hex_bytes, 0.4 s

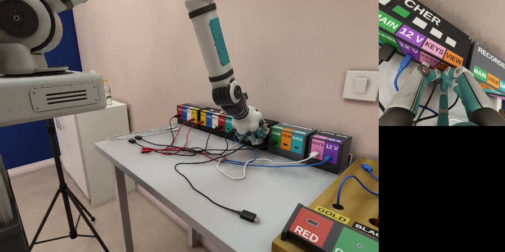R 243 287 792, 54 70 46, 37 29 -88, 8, tips 0 -8 142, 8 -1 142, 4 9 142, -6 17 144, -18 -12 144. Base. Camera 350, -1 29 96, 100 3 0

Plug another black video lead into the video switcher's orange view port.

7E18037D2800800800DC08006F485A93C79C8708C99108747658F6867700781866800800800
